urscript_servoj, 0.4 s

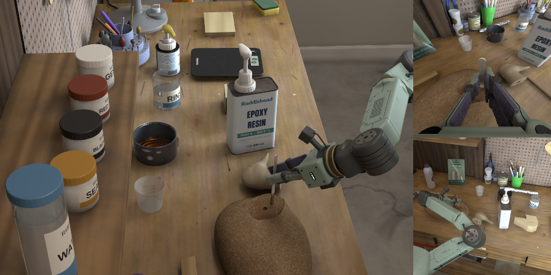R joints 64 110 -70 127 -116 102 96, 731 -88 1049, 65 -48 -59, -59 -81 0, 8. Torso joints 611. Base. Camera 952 1031 1980, -5 -80 -59, -100 7 0
servoj([1.1245, 1.9115, -1.2293, 2.2176, -2.0280, 1.7820, 1.6689])
rq_move(237)
set_torso([0.611])
set_base([0.000, 0.000, 0.0000])

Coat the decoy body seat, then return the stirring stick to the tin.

rq_move(255)
